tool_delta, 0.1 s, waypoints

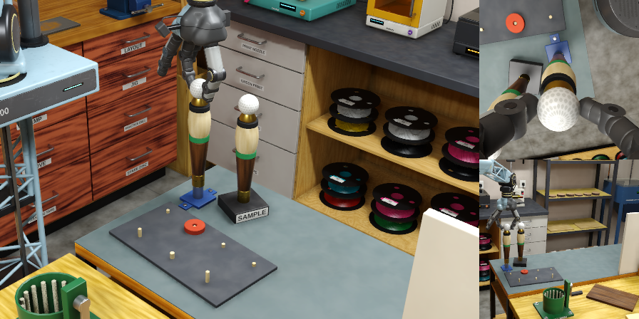R -56 600 1372, 0 100 0, -55 0 83, 37, tips 0 -32 176, 30 108 170, 0 28 178, -30 106 170. Base. Camera 1760, 2 49 87, 100 -4 0

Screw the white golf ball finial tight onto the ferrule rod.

R501500499500500539486t500512497i500494503m500483495r500492505 B500500500
